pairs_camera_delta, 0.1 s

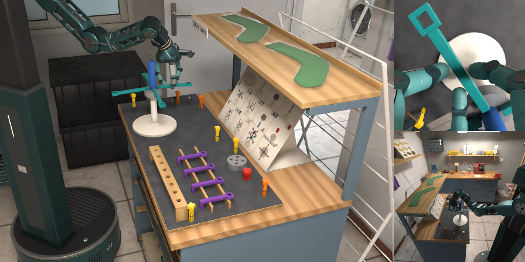R -102 -187 1589, 6 90 44, -68 36 -64, 27, tips 0 -22 153, 19 11 152, -19 11 153. Base. Camera 834, 1 -86 -51

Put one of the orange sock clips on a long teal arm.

position x=+0 y=-6 z=-3 rotation rx=+0.0 ry=+0.1 rz=+0.3 grip=-1 thumb thumb_x=+0 thumb_y=+1 thumb_z=+0 index index_x=+0 index_y=+0 index_z=+0 middle middle_x=+1 middle_y=+0 middle_z=+0
